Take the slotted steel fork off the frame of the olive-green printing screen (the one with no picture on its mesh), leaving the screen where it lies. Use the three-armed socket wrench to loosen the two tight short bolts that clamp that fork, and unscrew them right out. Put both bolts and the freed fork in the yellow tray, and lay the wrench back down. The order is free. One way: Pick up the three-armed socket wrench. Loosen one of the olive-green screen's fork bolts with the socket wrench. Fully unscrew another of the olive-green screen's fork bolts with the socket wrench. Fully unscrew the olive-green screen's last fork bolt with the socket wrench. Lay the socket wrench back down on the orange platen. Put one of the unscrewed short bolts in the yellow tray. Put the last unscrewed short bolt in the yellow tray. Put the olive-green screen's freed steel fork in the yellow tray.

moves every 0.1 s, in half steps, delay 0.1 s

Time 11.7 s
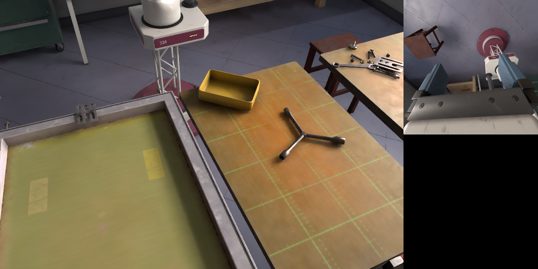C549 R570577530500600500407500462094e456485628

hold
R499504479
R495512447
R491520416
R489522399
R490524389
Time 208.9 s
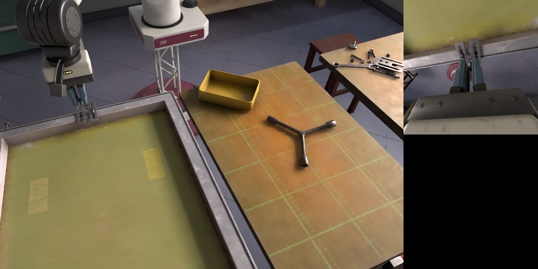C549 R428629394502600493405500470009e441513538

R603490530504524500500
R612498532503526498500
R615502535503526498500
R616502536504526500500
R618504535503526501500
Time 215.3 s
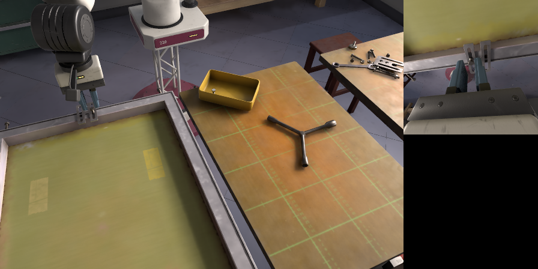C549 R431635395502600493406499466017e443514537

R500516500
R500510500
R500508500
R500504500
R500502500500500500493
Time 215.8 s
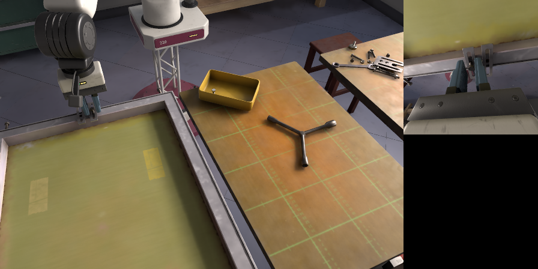C549 R431639395502600493406499466017e442515535

hold
hold
hold
R500500500500500500497
hold
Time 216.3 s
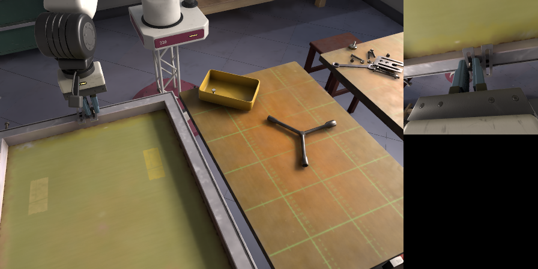C549 R431639395502600493406499466009e442515535

R500498500500500500497
R500496500500500500497
R500494500500500500497
R500494500
R500492500
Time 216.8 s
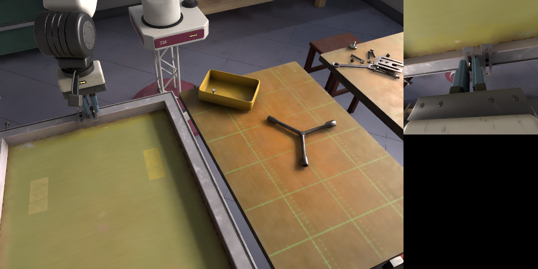C549 R431638395502600493406499466009e442515536

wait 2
R500500500
hold
R500498500
R501484502
R502468503
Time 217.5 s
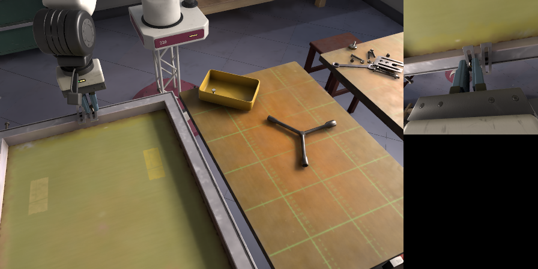C549 R431637395502600493406499466009e442514536

R514458508502506499500
R531460516502512499500
R555466525502516499500
R578476532502520499500
R599492538503524498500
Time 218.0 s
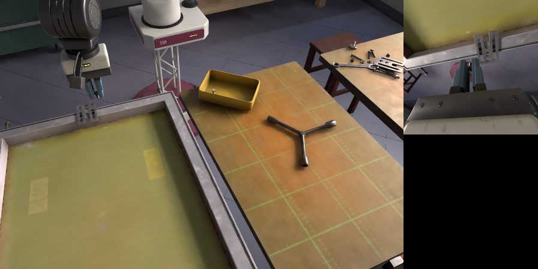C549 R438627398502600494404500473009e445510542

R606498543503526498500
R612502544504526500500
R612502544504528500500
R612502544503528501500
R611504542502526499500
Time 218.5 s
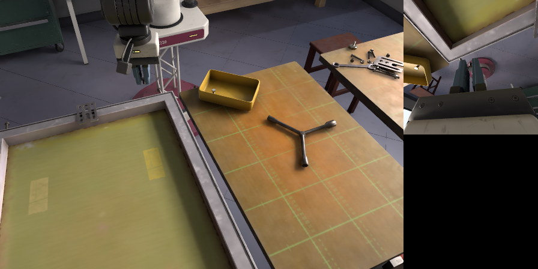C549 R466627409501600497400501497009e456505550

R611502542502526499500
R609502543504526500500
R602502540504524500500
R589502534503522501500
R572502529500518500500
